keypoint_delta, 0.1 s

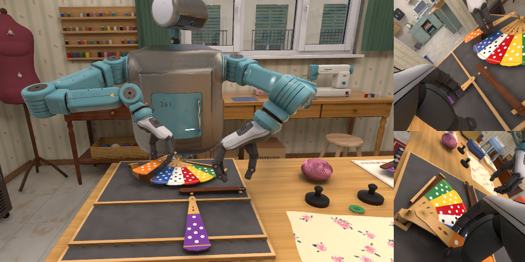R -115 324 723, -2 100 -4, 85 -1 -53, 28, tips 14 20 124, 21 62 125, 4 64 125. L 92 283 535, 0 100 1, 100 0 3, 42, tips 15 -18 124, 21 -75 125, 4 -76 125. Base. Camera 385, 0 30 95, 100 1 0

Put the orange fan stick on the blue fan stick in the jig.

R502502502511500492485500508t500506499i500497499m500498499 L500500500504500500495500500t500500500i500500500m500500500 B500500500
